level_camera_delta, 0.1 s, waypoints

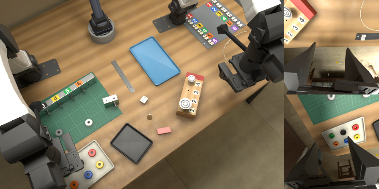R -242 720 165, -2 100 -1, 89 2 46, 75. L 282 728 421, 1 100 -6, 93 1 37, 75. Camera 839, 0 91 42, 100 0 0

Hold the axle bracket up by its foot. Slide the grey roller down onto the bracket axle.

R500500500500500500472
